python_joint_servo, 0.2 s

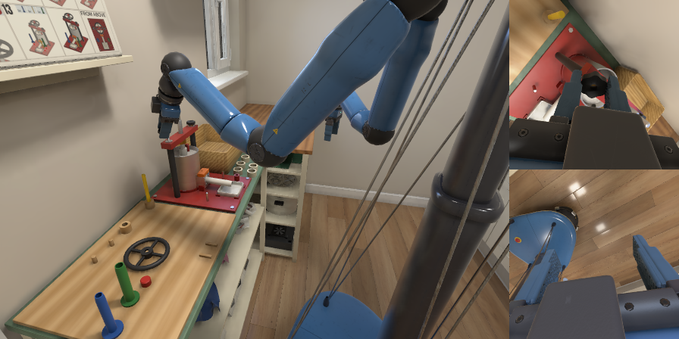R joints 46 1 114 0 -115 -46, 323 -467 142, 0 0 -100, 0 -100 0, 94. L joints -4 29 95 2 -94 60, 683 169 282, 50 -7 -86, 70 -55 45, 32. Torso joints 803. Base. Camera 27 688 557, 46 -75 -47, -85 -53 1
right.servo_j([0.803, 0.023, 1.981, 0.001, -2.003, -0.802])
right.gripper.move(0.094)
left.servo_j([-0.062, 0.508, 1.657, 0.043, -1.640, 1.043])
left.gripper.move(0.032)
torso.move(0.803)
base.move(0.000, 0.000, 0.000)

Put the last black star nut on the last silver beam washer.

left.servo_j([-0.072, 0.551, 1.610, 0.033, -1.682, 1.339])
left.gripper.move(0.000)
